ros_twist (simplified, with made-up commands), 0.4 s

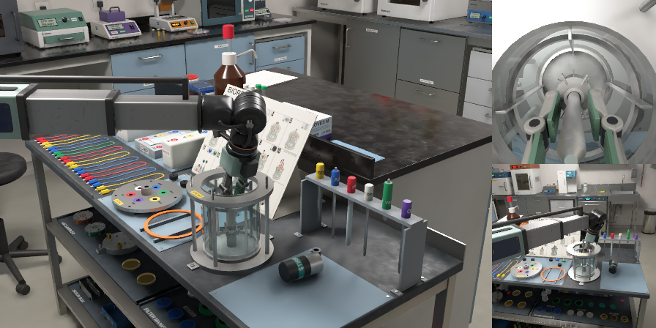R 664 -376 932, 0 32 -95, 100 0 0, 28. Base. Camera -18 -1361 1501, 55 75 -38, 80 -60 -2

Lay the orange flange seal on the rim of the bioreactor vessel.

twist: {linear: {x: 0.000, y: 0.000, z: 0.045}, angular: {x: 0.00, y: 0.00, z: 0.00}}
gripper: {position: 0.028}
cmd_vel: {linear: {x: 0.000, y: 0.000}, angular: {z: 0.000}}
